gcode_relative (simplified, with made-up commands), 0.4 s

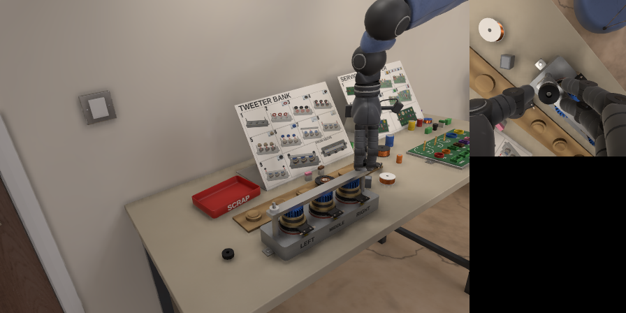R 662 -150 999, -1 0 -100, -53 85 0, 36, tips 0 -30 176, 15 28 178, -15 29 178. Base. Camera 296 594 1382, 71 -58 -40, -66 -74 -11

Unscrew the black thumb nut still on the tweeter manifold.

G91 G1 X-2.5 Y-0.4 Z0.1 A-0.6 B0.0 C-40.5 S35.7
